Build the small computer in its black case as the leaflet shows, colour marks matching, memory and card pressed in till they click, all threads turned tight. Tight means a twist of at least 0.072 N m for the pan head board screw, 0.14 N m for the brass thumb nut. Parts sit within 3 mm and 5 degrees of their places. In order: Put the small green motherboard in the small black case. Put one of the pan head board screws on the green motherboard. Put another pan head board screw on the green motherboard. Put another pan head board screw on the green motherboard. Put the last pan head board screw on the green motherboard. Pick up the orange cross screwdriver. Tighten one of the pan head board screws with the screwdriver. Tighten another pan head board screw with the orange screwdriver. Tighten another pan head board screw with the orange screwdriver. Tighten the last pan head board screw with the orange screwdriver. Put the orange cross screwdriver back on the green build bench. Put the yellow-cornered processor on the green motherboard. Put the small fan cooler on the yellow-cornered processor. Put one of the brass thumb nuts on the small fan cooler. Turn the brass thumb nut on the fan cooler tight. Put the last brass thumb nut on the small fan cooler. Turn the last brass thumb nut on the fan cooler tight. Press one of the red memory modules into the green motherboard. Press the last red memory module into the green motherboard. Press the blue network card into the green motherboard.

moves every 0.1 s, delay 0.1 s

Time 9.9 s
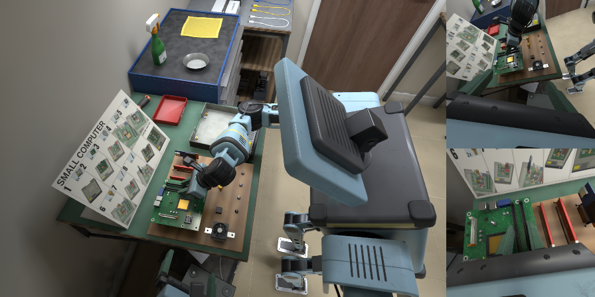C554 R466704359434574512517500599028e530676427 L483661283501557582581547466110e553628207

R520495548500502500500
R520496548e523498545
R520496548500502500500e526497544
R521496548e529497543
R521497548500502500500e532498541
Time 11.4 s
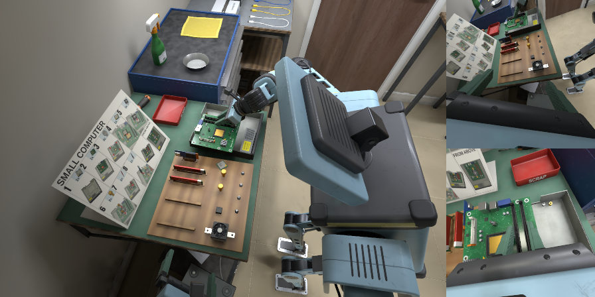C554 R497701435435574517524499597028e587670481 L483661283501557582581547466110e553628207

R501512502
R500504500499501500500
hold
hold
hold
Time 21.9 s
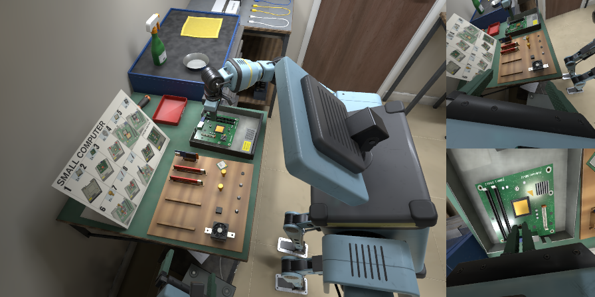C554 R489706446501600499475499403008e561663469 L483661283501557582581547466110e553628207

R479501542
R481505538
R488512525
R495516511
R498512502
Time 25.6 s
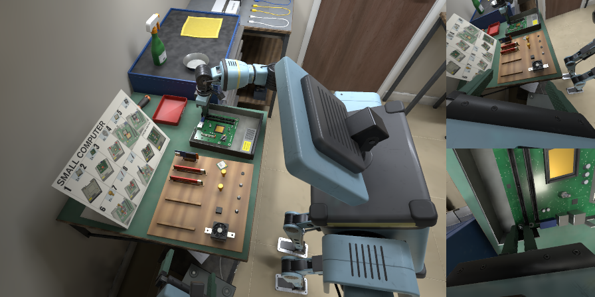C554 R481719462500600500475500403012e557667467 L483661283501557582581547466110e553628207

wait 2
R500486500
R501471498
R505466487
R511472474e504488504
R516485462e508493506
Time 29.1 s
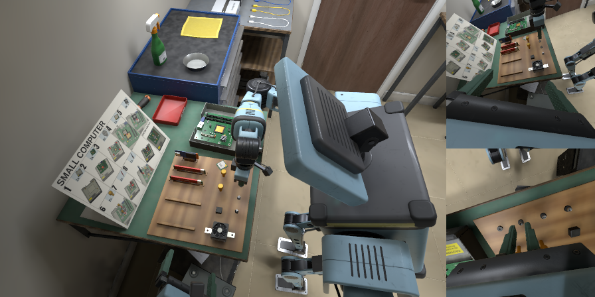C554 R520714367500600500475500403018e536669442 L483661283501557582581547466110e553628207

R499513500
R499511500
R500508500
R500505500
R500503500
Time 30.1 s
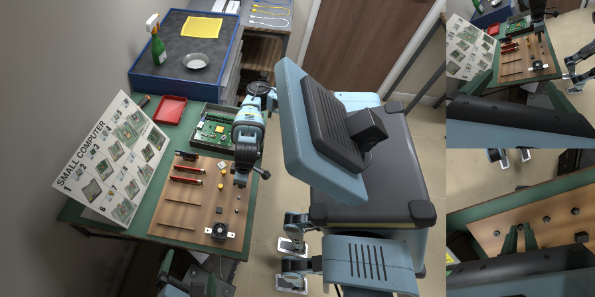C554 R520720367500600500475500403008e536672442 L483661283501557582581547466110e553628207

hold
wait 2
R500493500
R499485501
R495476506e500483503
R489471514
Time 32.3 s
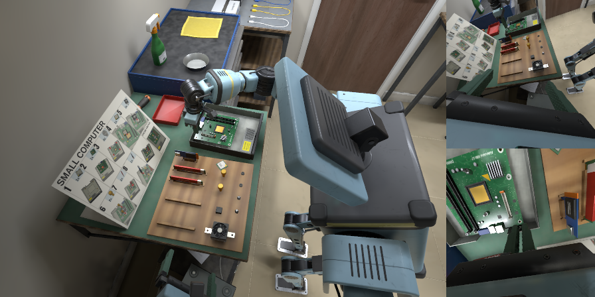C554 R472709425500600499475499403008e543664453 L483661283501557582581547466110e553628207

hold
hold
R501500500
hold
hold
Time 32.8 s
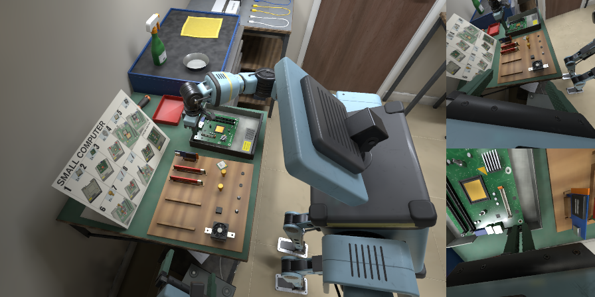C554 R472711425500600500475500403008e543664453 L483661283501557582581547466110e553628207

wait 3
R499502499
R499505499
R499509499
R499511500
R500511500
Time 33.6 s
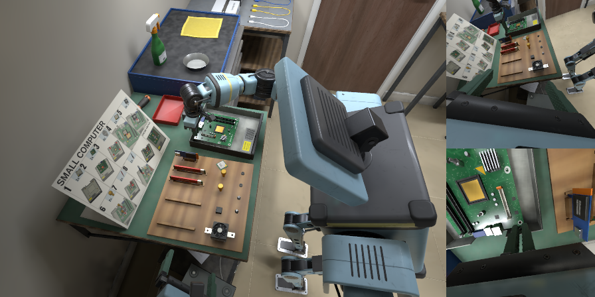C554 R472714425500600500475500403008e543666453 L483661283501557582581547466110e553628207

R500510500
R500508500
R500506500
R500505500
R500504500
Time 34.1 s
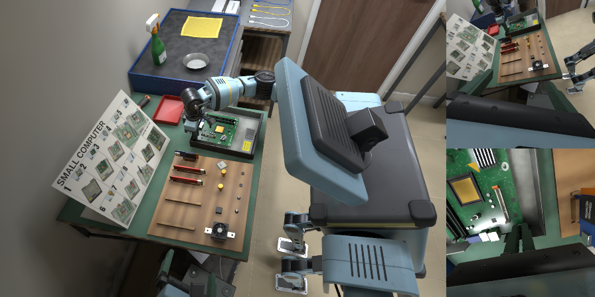C554 R472718425500600500475500403008e543667453 L483661283501557582581547466110e553628207

R500504500
hold
hold
R500504500500500500509
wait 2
R500503499
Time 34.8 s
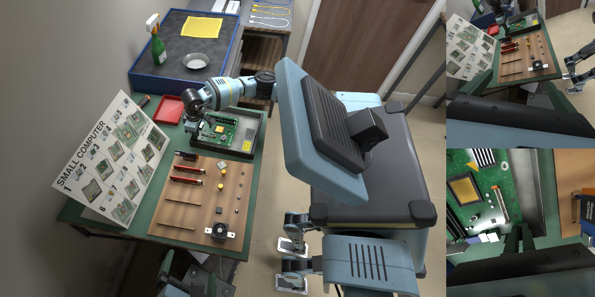C554 R472718425499600500475500403009e543668453 L483661283501557582581547466110e553628207

R500503500
R500503501
hold
R500502500
hold
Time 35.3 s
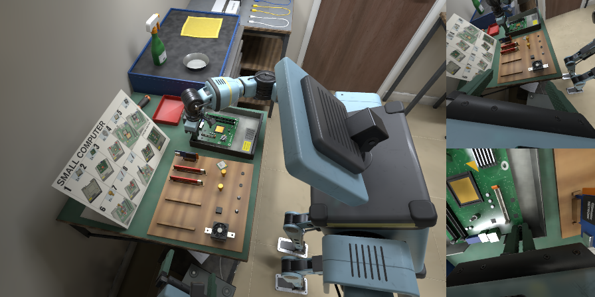C554 R472719425499600500475500403008e543668453 L483661283501557582581547466110e553628207

hold
R501502499
hold
R500502498
hold
R499502499
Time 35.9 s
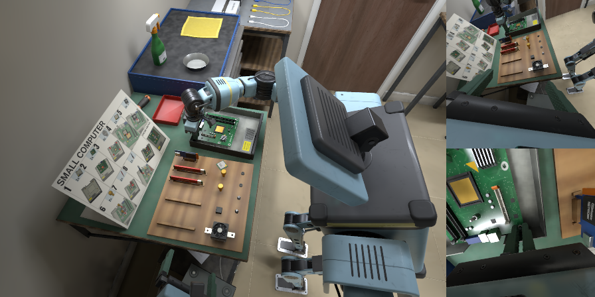C554 R472719425499600500474500403008e543668453 L483661283501557582581547466110e553628207

R499502501
R500502501
R501502502
R502502501
hold
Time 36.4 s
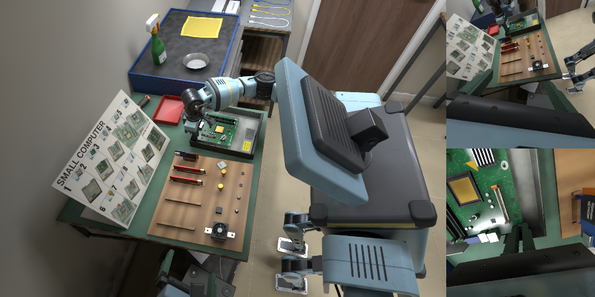C554 R472719425499600500475499403008e544668453 L483661283501557582581547466110e553628207

R500500499
hold
R499500499
hold
hold
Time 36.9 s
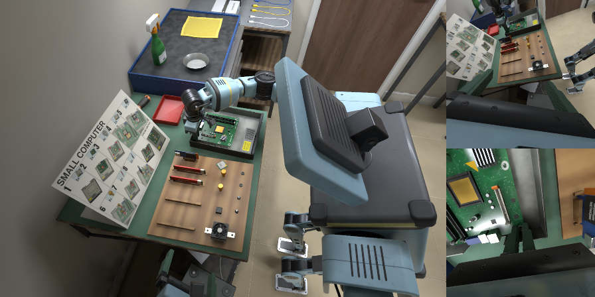C554 R472719425500600500475500403009e544668453 L483661283501557582581547466110e553628207

hold
R500499499500500500510
R500499499500500500505
hold
hold
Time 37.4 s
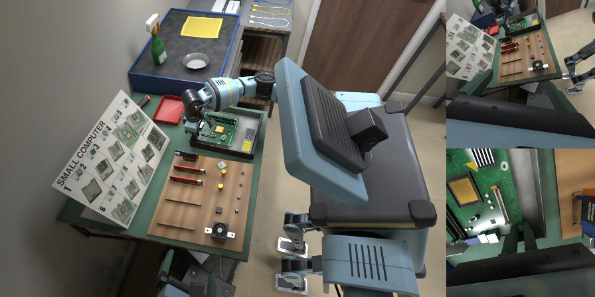C554 R472719425500600500475500403013e543668453 L483661283501557582581547466110e553628207

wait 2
R500486500
R501472498500501500500
R506467489500506500500e500482501
R514473479500513500500
R521484468500520500500
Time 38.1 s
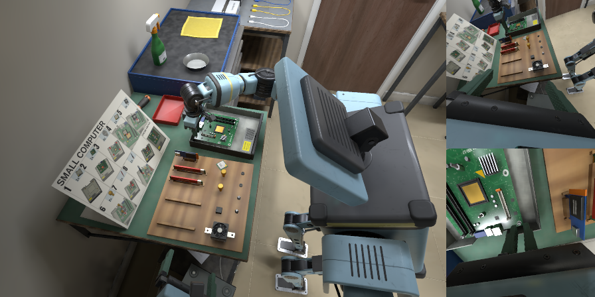C554 R474708421500600500468500405013e544662454 L483661283501557582581547466110e553628207

R525496461500525499500
R527502457499527499500
R528502456499528500503
R528501457499528500500
R527501458499528500500
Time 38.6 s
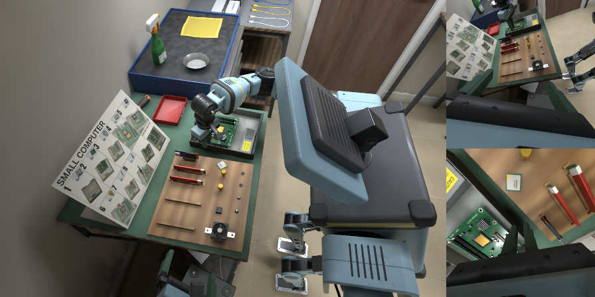C554 R488706400500600500428500430016e543663452 L483661283501557582581547466110e553628207

R527502457499528499500
R527502457499527499500
R527501457499527499500
R528501457500528500500
R528501457500528500500
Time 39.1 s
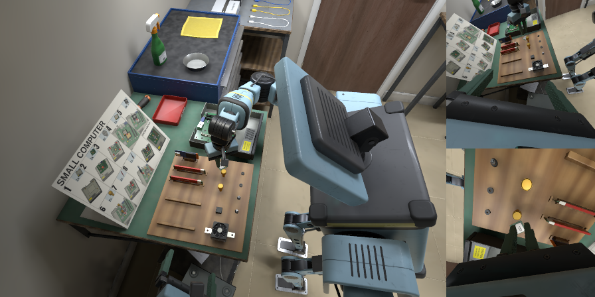C554 R503707377500600500403500475016e536665443 L483661283501557582581547466110e553628207

R527502458499528500500e486499474
R526505460499527499500
R524508463499524499500
R515514476500515500500
R506517490500507500500
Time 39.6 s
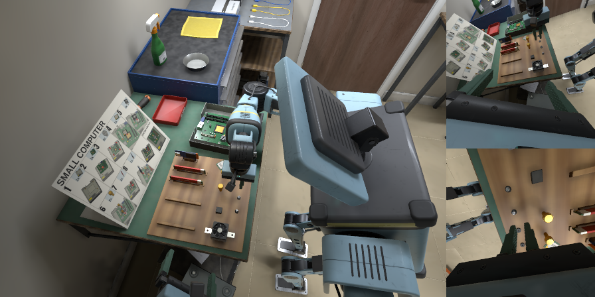C554 R517709356500600500402500521016e530667430 L483661283501557582581547466110e553628207

R502512498
hold
hold
hold
R499500500
hold
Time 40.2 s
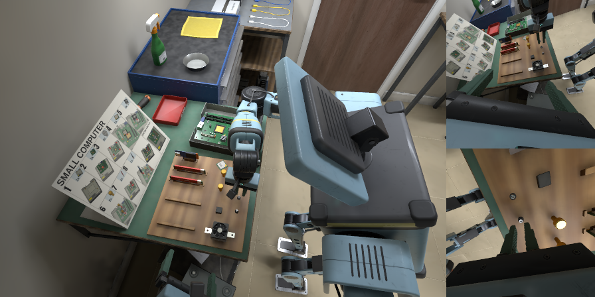C554 R518713354500600500403500525016e530669430 L483661283501557582581547466110e553628207

hold
hold
hold
R500506499
R499512499
R499513499
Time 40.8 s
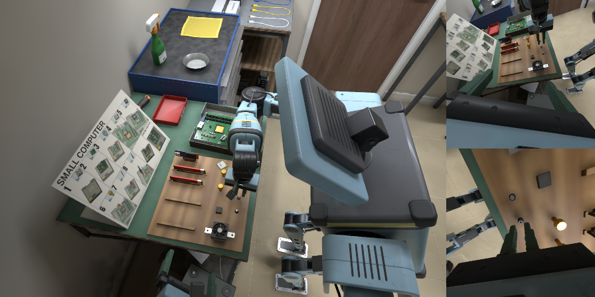C554 R518716354500600500403500525016e530670429 L483661283501557582581547466110e553628207

R500512500
R500509500
R500505500
R500502500
hold
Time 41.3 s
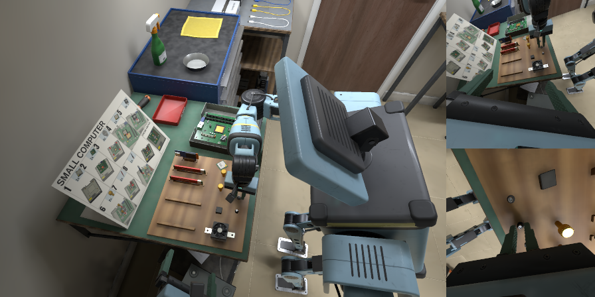C554 R518720354500600500403500525016e531672430 L483661283501557582581547466110e553628207

hold
R500500500500500500484
hold
hold
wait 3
R500493500
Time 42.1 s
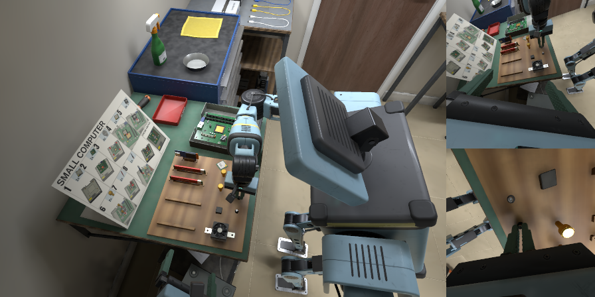C554 R518720354500600500403500525008e531672430 L483661283501557582581547466110e553628207

R500485501
R500476508
R501472519
R501480535
R501491548
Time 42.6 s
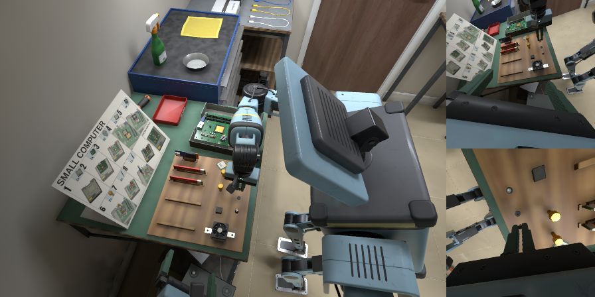C554 R518709362500600500403500525008e533667437 L483661283501557582581547466110e553628207

R501497554
R501498555
R501498554
R501498554e536496539
R501498554e538495536
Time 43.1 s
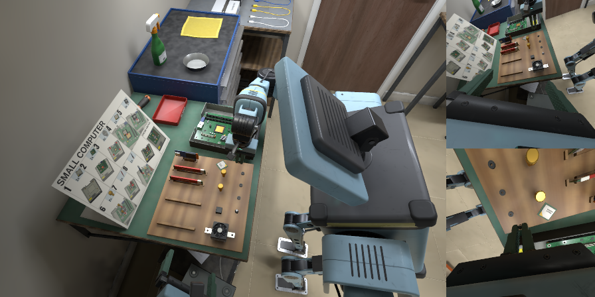C554 R518708392500600500403500525008e550666461 L483661283501557582581547466110e553628207

R501498554e540496533
R501498554
R501499554
R501498554
R501498554
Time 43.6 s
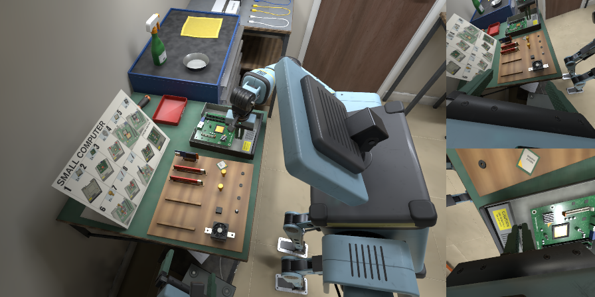C554 R518707421500600499403501525008e572665476 L483661283501557582581547466110e553628207

R502498554
R502499553
R501503552
R500508546
R500515531
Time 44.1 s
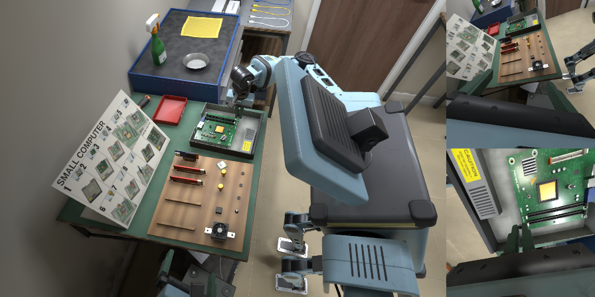C554 R519708449500600499403501525008e588664482 L483661283501557582581547466110e553628207

R500519513e508499502
R500514503e504499501
hold
hold
hold
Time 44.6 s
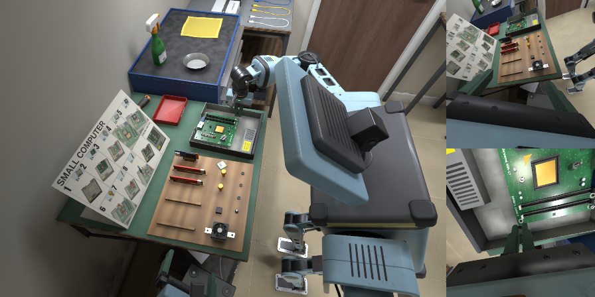C554 R519713453500600500403500525008e590664482 L483661283501557582581547466110e553628207

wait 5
R500502500
R499505499
R499509499
R500510500
R500509500
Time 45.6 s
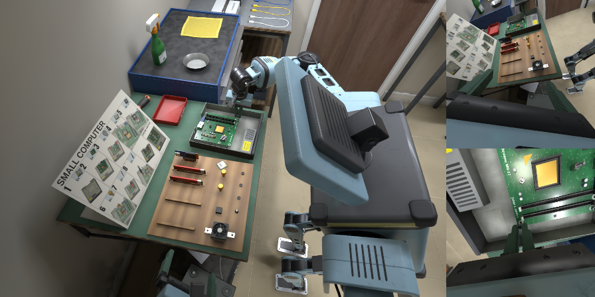C554 R519716453501600500403501525008e590665482 L483661283501557582581547466110e553628207

R500507500
R500505500
R500503500
R500503500
R500503499500500500500
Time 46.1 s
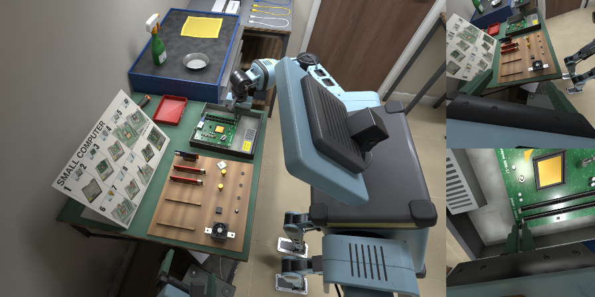C554 R519718453500600500403500525008e590666482 L483661283501557582581547466110e553628207

R501502499
hold
hold
R501500499500500500510
R501500499500500500505
hold
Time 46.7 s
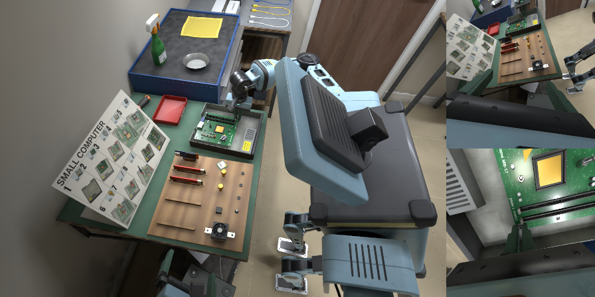C554 R519719453500600500403500525013e590666482 L483661283501557582581547466110e553628207

R500500500
hold
hold
R500493500
R500484498500501500500
R499477489500504500500
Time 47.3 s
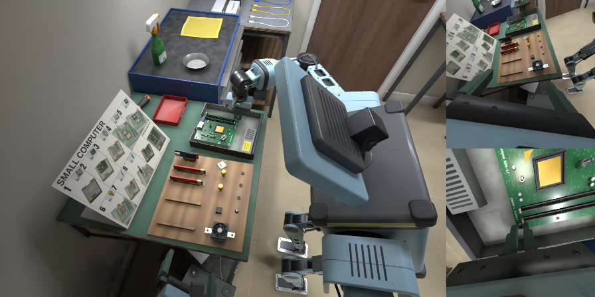C554 R519716452500600500403500526013e590665482 L483661283501557582581547466110e553628207

R499476478500508500500
R498483463500515500500
R498494451500520500500
R498499446499521500500
R498500445499522500503e466500487
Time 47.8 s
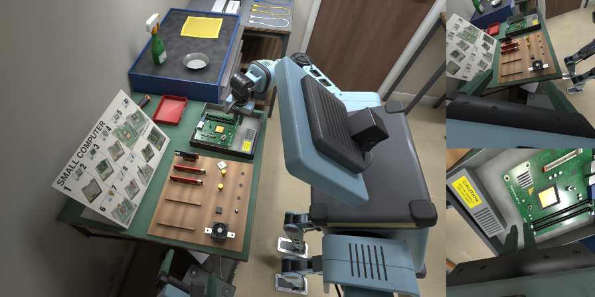C554 R518709432500600500414500552013e578666478 L483661283501557582581547466110e553628207

R498499445499522500500
R498499446499522500500
R498499445499522499500
R497500446500522499500
R497500446500522500500
